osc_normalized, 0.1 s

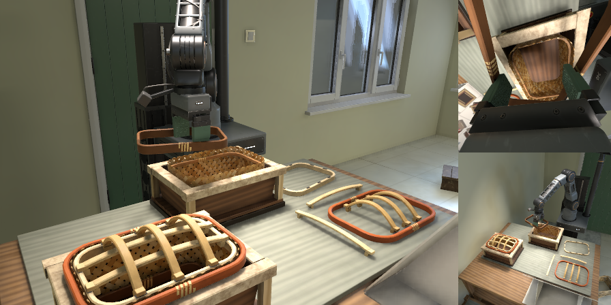R 404 -218 215, 0 -1 -100, -100 5 0, 92. Base. Camera 1131 -598 455, -79 53 -32, 56 83 0

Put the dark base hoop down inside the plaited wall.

[-0.015, 0.099, -0.022, 0.002, 0.008, 0.107, -1.00, 0.000, 0.000, 0.000]
